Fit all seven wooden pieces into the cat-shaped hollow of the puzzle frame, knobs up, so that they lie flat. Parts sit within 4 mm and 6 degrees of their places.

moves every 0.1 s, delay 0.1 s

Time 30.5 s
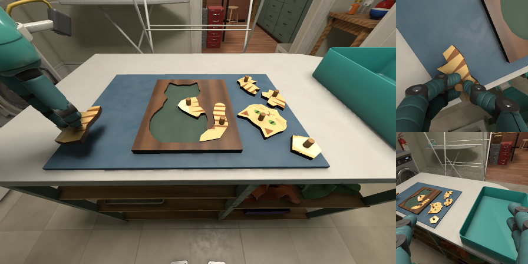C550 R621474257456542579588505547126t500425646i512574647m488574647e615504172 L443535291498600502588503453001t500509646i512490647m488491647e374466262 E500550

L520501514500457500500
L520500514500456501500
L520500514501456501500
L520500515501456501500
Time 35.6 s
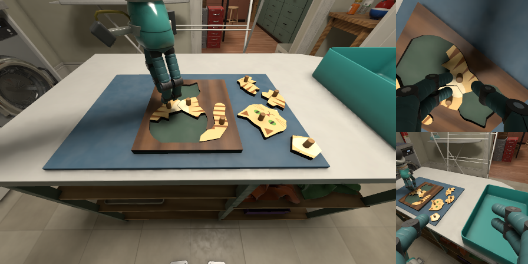C550 R615477261454547575586502551086t500445645i512548647m488548647e616504173 L478536315500600501443499583026t500522646i512479647m488479647e410485283 E500550

R473520543492488487500t500508500i500488500m500488500 L476464506508512501500
R473522546491488486500t500508500i500488500m500488500 L464472508513517502500
R471523546492488486500t500509500i500488500m500488500 L454481510516522503500
R466524542493488486500t500509500i500488500m500488500 L449491510517525505500
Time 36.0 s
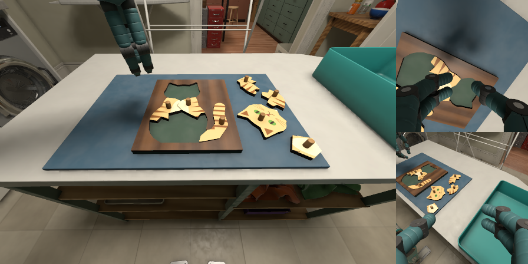C550 R603486279453565560575493566062t500454645i512534647m488534647e625497185 L465522319500599517462484591026t500522646i512479647m488479647e399475281 E500550

R463525538493489487500t500511500i500489500m500489500 L447498510518526508500
R459526533493489487500t500512500i500495500m500495500 L447501511519525510500
R457526528493489487500t500512500i500496500m500496500 L449501511519523510500
R459525519493490488500t500512500 L457501509515519510500
